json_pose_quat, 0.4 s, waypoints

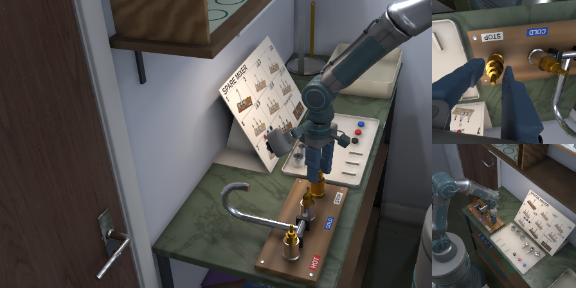R 403 222 89, -1 6 -100, -15 99 6, 38. Base. Camera -363 1015 924, 70 -45 -55, -58 -81 -8
{"arm": {"position": [0.403, 0.222, 0.089], "rotation": [0.003, 0.073, -0.997, -0.030], "gripper": 0.038}, "base": [0.000, 0.000, 0.000]}

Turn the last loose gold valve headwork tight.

{"arm": {"position": [0.390, 0.212, 0.088], "rotation": [0.020, 0.523, -0.851, -0.029]}}
